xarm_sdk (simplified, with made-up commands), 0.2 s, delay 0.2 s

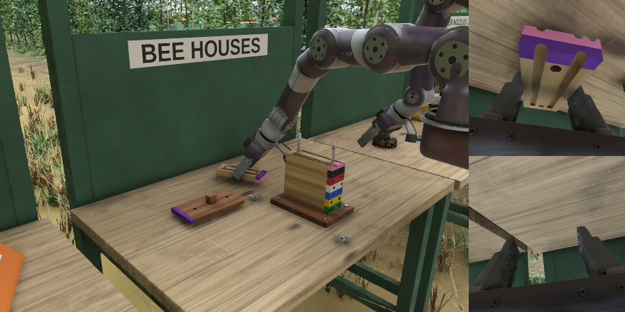R 507 -189 113, 64 1 -77, -1 100 0, 76. L 670 218 43, 49 27 -83, -50 87 0, 57. Base. Camera -268 900 514, 77 -54 -34, -57 -82 0
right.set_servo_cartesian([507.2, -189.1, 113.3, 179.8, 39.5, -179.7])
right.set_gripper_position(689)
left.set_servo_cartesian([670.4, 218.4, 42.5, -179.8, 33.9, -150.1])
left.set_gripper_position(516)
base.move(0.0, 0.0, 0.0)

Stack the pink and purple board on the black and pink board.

right.set_servo_cartesian([506.8, -189.3, 113.5, 179.8, 39.5, -179.7])
left.set_servo_cartesian([639.9, 214.3, 132.4, -180.0, 34.3, -148.2])
left.set_gripper_position(426)
